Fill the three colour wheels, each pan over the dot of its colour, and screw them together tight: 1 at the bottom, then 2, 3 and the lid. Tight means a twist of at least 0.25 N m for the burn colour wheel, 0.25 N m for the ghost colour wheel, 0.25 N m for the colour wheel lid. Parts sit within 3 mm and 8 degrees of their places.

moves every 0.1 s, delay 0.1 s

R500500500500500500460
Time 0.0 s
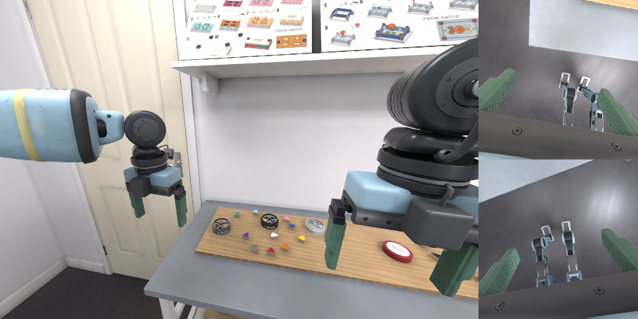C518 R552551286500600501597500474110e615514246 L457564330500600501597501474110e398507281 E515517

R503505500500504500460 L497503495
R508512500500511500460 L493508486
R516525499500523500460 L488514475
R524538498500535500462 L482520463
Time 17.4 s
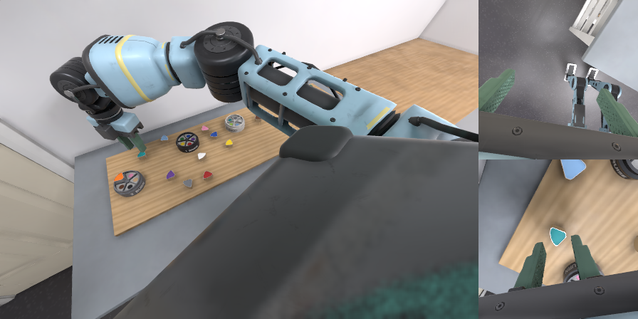C555 R424597329499600500597500477035e501533324 L409565213500600500569500572110e406507136 E454554

hold
R499507499
R499514499
R500516500
R500513500
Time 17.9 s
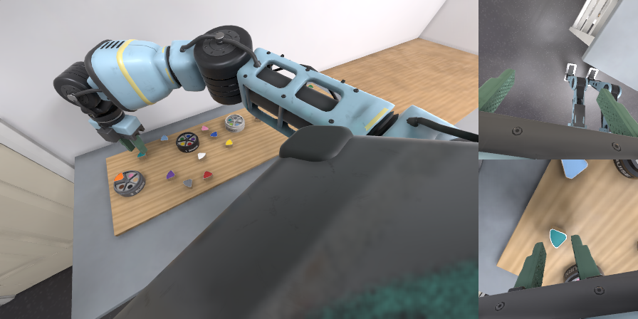C555 R424600329500600500597500477035e500535323 L409565213500600500569500572110e406507136 E454554

R500510500
R500507500
hold
hold
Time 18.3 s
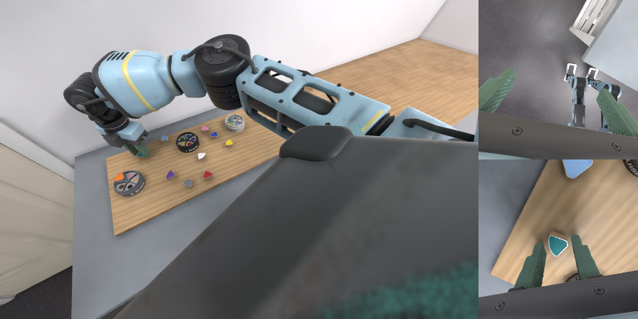C555 R424605329500600500597500477035e500537323 L409565213500600500569500572110e406507136 E454554

R500499500499500500485
R500500500
hold
hold
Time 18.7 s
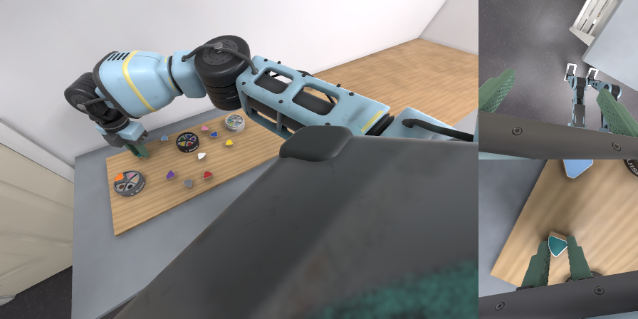C555 R424605329500600499597500477023e500537323 L409565213500600500569500572110e406507136 E454554

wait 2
R500486500
R501471501
R505461503500501500500
R512462506
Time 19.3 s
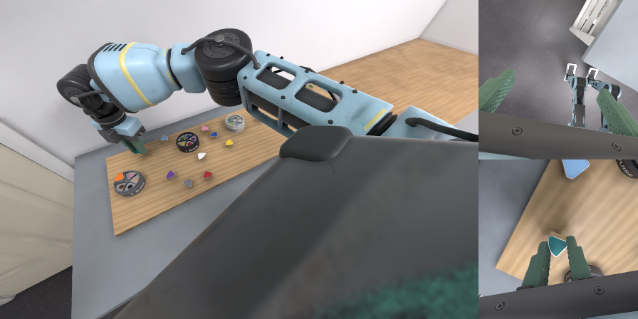C555 R424599329499600500597500477023e501534324 L409565213500600500569500572110e406507136 E454554

R523475514500502500500e524479518
R535491520500503500500
R547499526500503499500
R554500531500504499500
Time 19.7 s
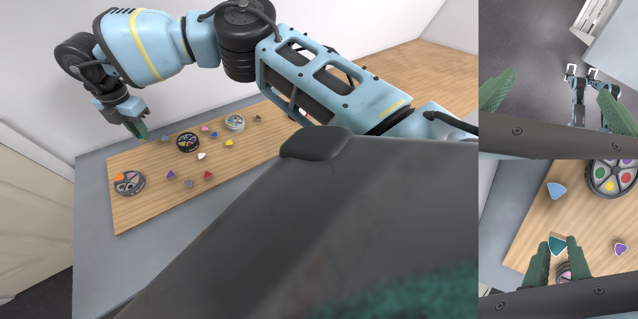C555 R434588334499600500597501474023e511526332 L408565213500600500569500572110e406507136 E454554

R557500532500504500500
R558500532499504500500e556495522
R558500532499504499500
R558500533500504499500
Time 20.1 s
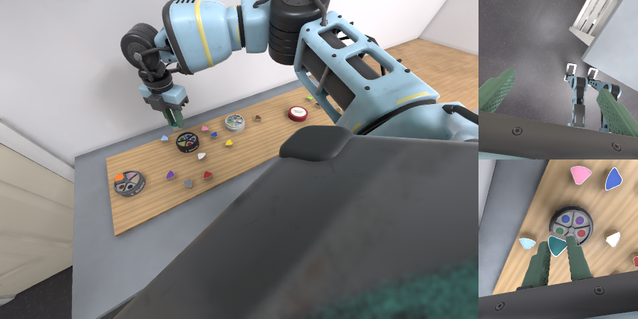C555 R458588348499600500595501468023e535524343 L408565213500600500569500572110e406507136 E454554

R558502533500504499500
R556503531500504499500
R549505527500504499500e542502501
R541506523
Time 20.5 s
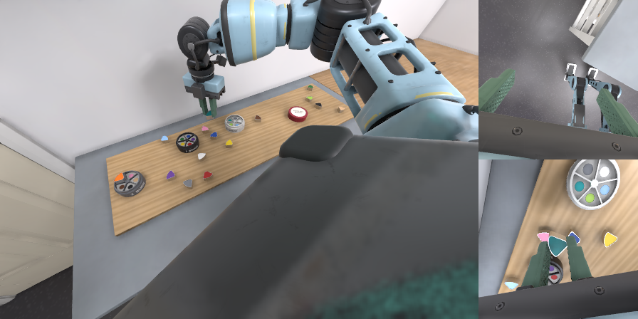C555 R483589362500600500593500463023e558525348 L408566213500600500569500572110e406507136 E454554

R528504515500502500500
R516503509
R507503505
hold
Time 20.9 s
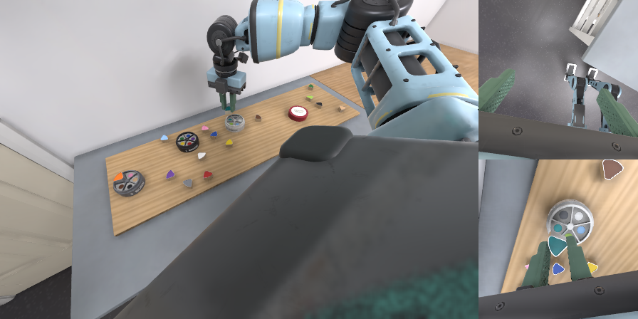C555 R496590369500600500591500460023e569526347 L409565213500600500569500572110e406507136 E454554

R500500500
hold
hold
hold
R500506500
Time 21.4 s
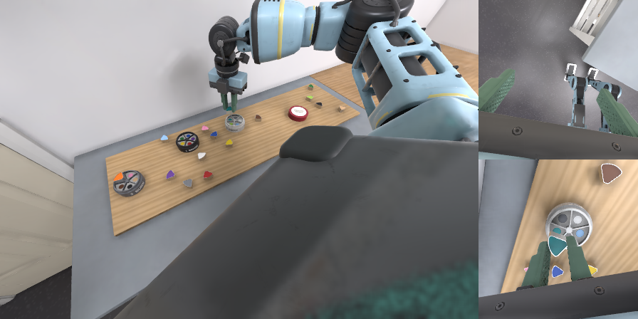C555 R497590370500600500592500460023e570526347 L409565213500600500569500572110e406507136 E454554

R499512500
R499514500
R500513500
R500511500
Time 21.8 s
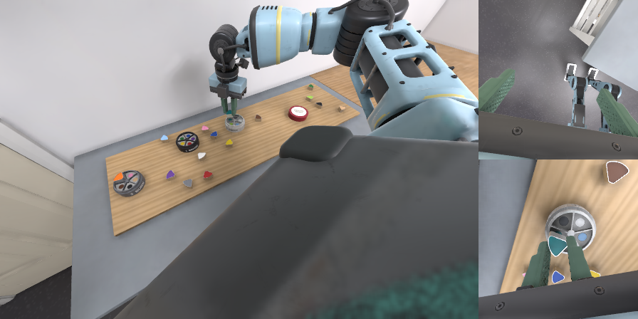C555 R496595370500600500591500460023e569528347 L409565213500600500569500572110e406507136 E454554

R500508500
R500506500
R500505500
hold
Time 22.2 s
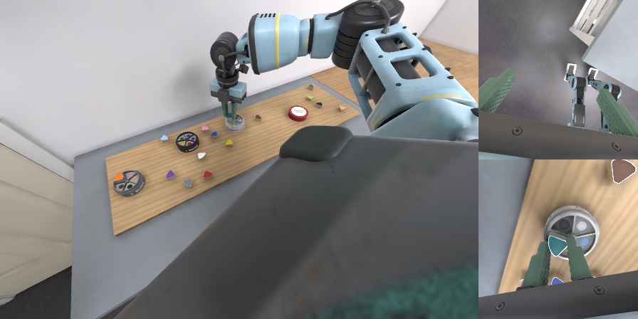C555 R496599370500600500591500460023e569529348 L409565213500600500569500572110e406507136 E454554

hold
hold
R500500500500500500510
R500500500500500500505
hold
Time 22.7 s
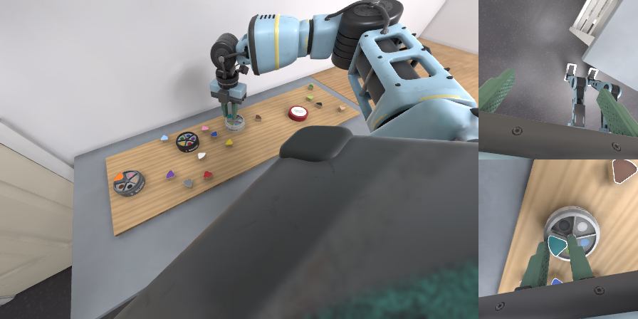C555 R496599370500600500591500460032e569529348 L409565213500600500569500572110e406507136 E454554

hold
hold
hold
R500494500
R501488500500500500507
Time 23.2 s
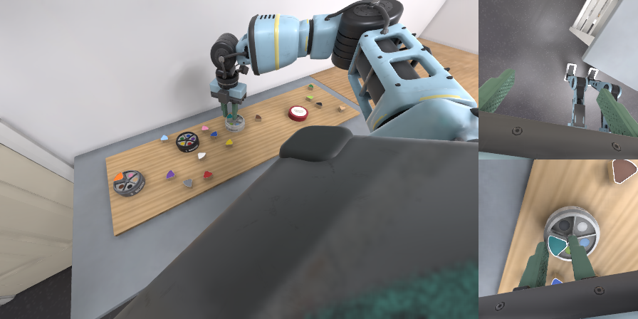C555 R496599370500600500591500460028e569529348 L409565213500600500569500572110e406507136 E454554

R505484502500502500500
R513485505500504500500
R525490511500508500500
R537497516500512500500e528500495
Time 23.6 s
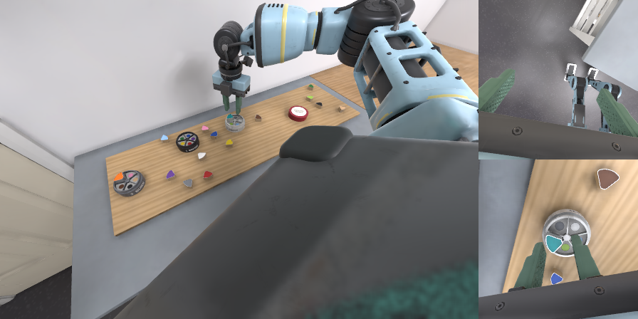C555 R502592372500600500589500454035e575528347 L409565213500600500569500572110e406507136 E454554

R548500521500516500500
R556500525500519500500
R560501526500521500500
R560499526500521500500
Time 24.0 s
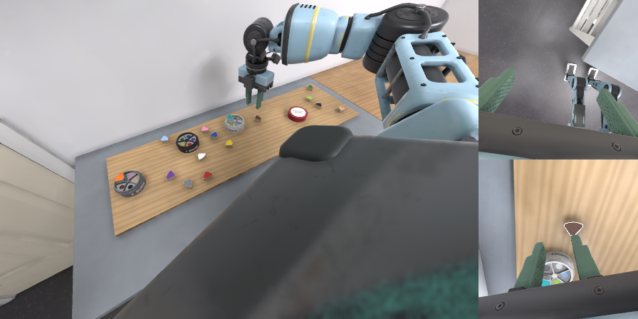C555 R522593381499600500575501434035e587531344 L408566213500600500569500572110e406507136 E454554

R560500526500520500500
R559500527500520500500
R560500527500520499500
R560500526500520499500
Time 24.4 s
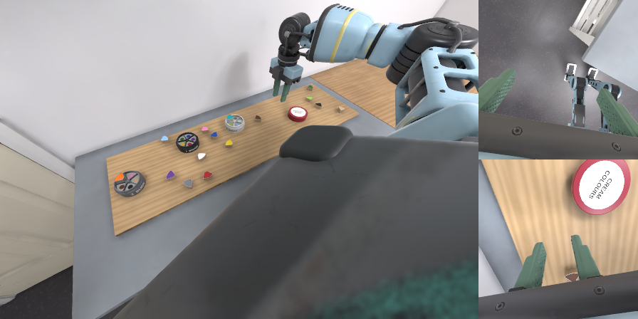C555 R548593393499600500551501414035e601535338 L408566213500600500569500572110e406507136 E454554

R560503526500520499500
R558505525500520499500
R551507522501518500500
R541508519501514500500
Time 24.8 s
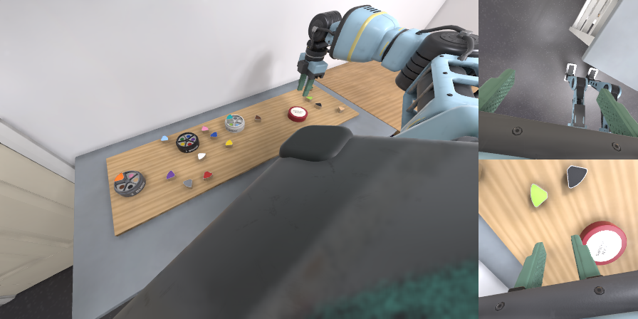C555 R573594404499600499524500403035e606537335 L408566213500600500569500572110e406507136 E454554

R529508514500510499500
R517506508500506499500
R507503504
hold
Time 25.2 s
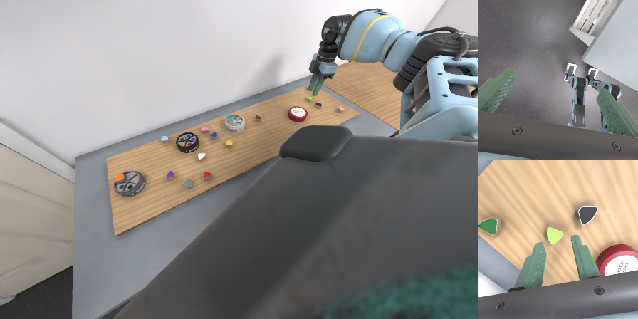C555 R585597409499600500510500401035e606538335 L408566213500600500569500572110e406507136 E454554

hold
hold
R499507501501500500500
R499514502
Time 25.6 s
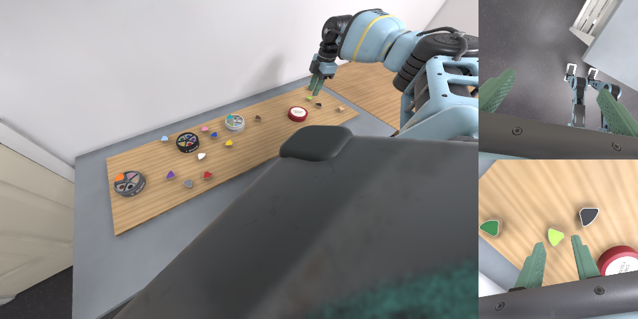C555 R585598410500600500511500401035e606538335 L408566213500600500569500572110e406507136 E454554

R499516502
R499514501
R500510500
R500506500
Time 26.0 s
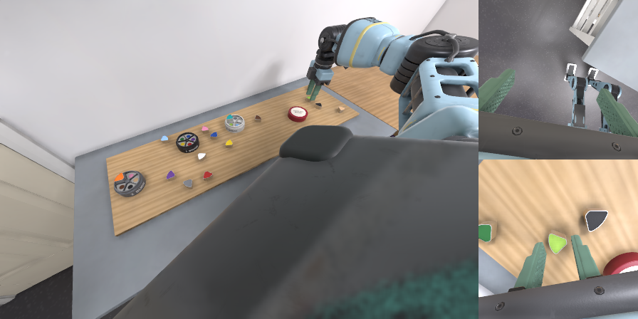C555 R584604410500600500510500401035e605539336 L408566213500600500569500572110e406507136 E454554

R500503500
hold
hold
R500500500500500500485
hold
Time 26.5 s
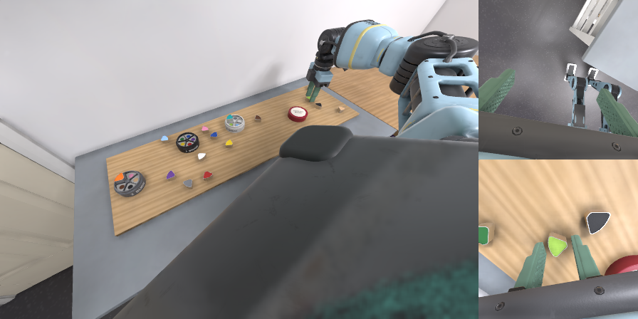C555 R584605410500600501511501401035e604539336 L408566213500600500569500572110e406507136 E454554

hold
hold
hold
hold
R500486500
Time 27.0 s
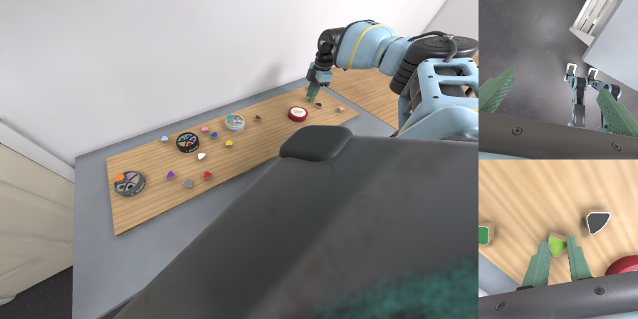C555 R584605410500600501511501401023e604539336 L408566213500600500569500572110e406507136 E454554

R499470500
R494461497500496500500
R487461493500490500500
R475475488500482500500
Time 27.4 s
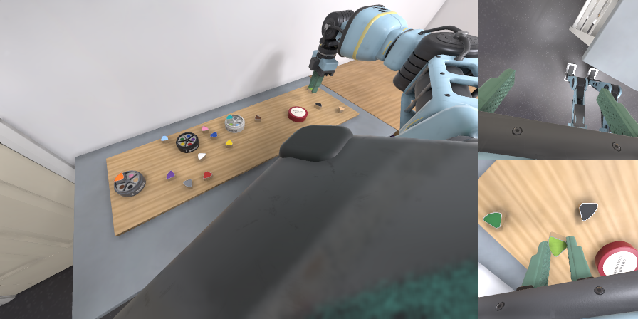C555 R583592409499600501515501401023e606538335 L408566213500600500569500572110e406507136 E454554

R464491482499473500500
R453499476499464500500
R445501472499458500500
R441500469499456500500
